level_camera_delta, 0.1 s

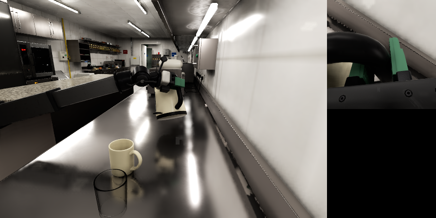R 80 106 757, 94 22 26, 34 -50 -80, 24. Camera 358, 0 28 96, 100 -2 0

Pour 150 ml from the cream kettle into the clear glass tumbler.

R501490446496491498476
